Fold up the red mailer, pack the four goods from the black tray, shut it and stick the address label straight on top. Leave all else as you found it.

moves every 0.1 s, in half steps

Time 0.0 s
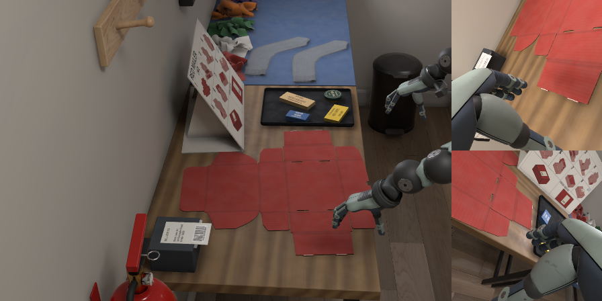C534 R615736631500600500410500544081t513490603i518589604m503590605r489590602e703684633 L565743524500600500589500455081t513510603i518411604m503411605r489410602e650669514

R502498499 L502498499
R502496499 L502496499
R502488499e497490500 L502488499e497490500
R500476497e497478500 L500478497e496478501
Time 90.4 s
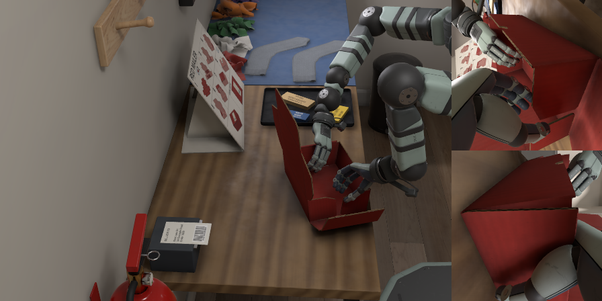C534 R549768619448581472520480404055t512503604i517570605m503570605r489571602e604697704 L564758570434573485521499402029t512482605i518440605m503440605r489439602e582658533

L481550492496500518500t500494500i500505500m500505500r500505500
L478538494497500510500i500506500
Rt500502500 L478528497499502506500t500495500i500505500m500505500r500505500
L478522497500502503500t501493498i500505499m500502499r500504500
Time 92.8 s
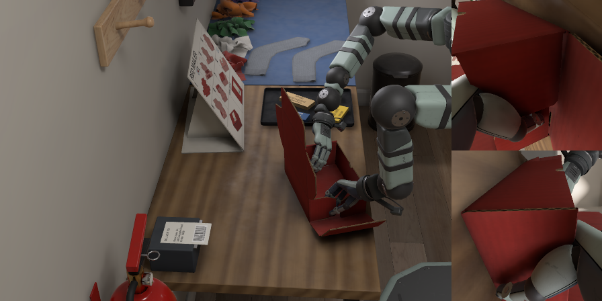C534 R549768619448581472520480404053t513505604i517570605m503570605r489571602e604697703 L556769569433572484522499402000t513470603i518460605m505460603r490461602e579670532

L497516500
Rt500501500 Lr500503498
Lt503475488i498515492
hold
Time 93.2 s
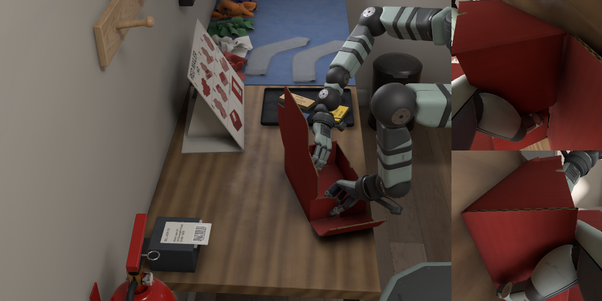C534 R549768619448581472520480404053t513505604i517570605m503570605r489571602e604697703 L556769570434574485521499402000t513470603i518460605m505460603r489461601e579669532

Rt500498500i500503500m500503500r500503500
R502514503494500502500t500493500i500506500m500507500r500507500
R502514506487500500500t500488499i500510500m500510500r500510500
R502516506484500499500t500486498i500510500m500510500r500510500
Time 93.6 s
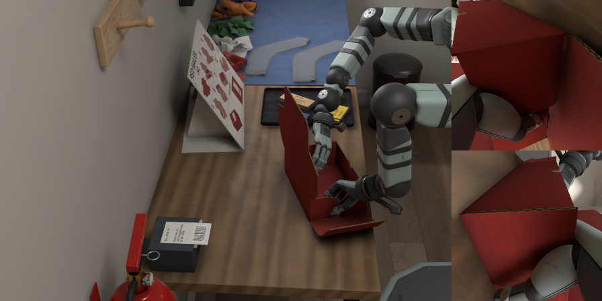C534 R549767619449580468520474405069t512497604i518578605m503578605r489579602e604698704 L556769570434574485521499402000t513470603i517460605m505460603r489460601e579669532

R500520507486500501500t501491498
R500524507490500500500t501496499
R502526506t501500500
R502526503t501503501e507524500
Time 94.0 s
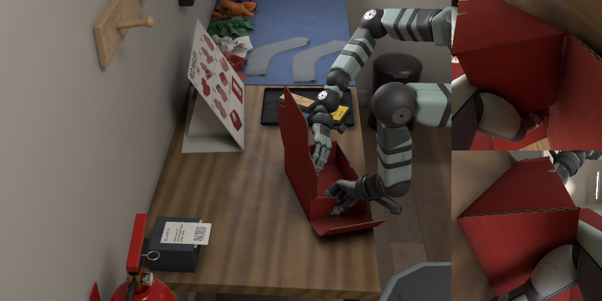C534 R549767618450579465519470406079t513491603i518583605m503583605r489583602e605699704 L556769570434574484522499402000t513470603i517460605m505460603r489460601e579669533

R502526503
R503526500498498504500t500504500
R504526499501498504500t500504500
R503526498504500505500
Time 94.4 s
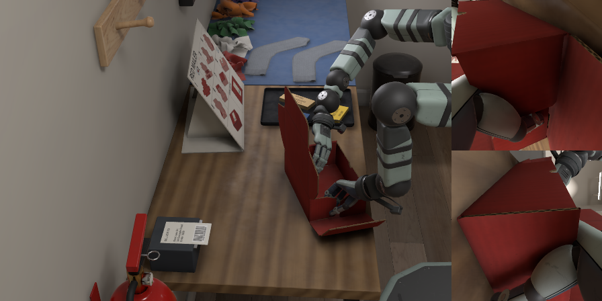C534 R549768618450580466520472406075t514495603i518583605m503583605r489583602e605700704 L556769570434574484522499402000t513470603i517460605m505460603r489460601e579669533

R503526498504500505500t500503501
hold
R503526498501500504500
hold
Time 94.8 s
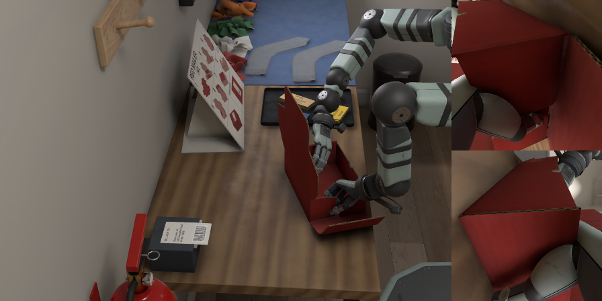C534 R549768618449580468520475405073t513497604i518583605m503583605r489583602e605699704 L556769570434574484522498402000t513470603i517460605m505460603r489461601e579669533

Rt499500500
R503524498497500502500
R503524500492500503500
R502524503490500503500
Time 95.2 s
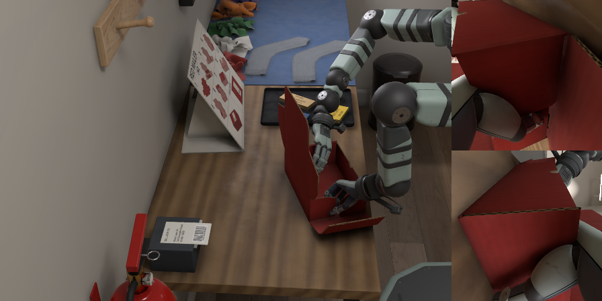C534 R549767618450579465520472406074t512497604i518583605m503583605r489583602e605699704 L556769570434574484522499402000t513470603i517460605m505460603r489460601e579669533

R502526506491502502500t501500500
R502530509
R502532506
R502532503
